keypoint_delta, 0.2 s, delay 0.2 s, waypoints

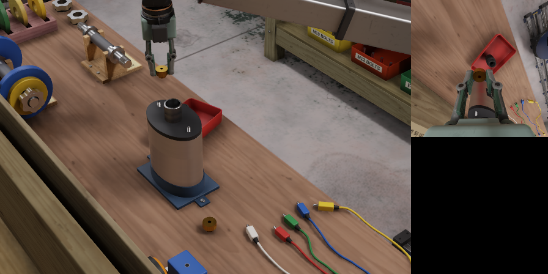R -115 833 1282, 0 100 0, 99 0 12, 27. Camera 1011, -1 63 78, 100 2 0

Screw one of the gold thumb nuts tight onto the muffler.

R501478455514499479486499521
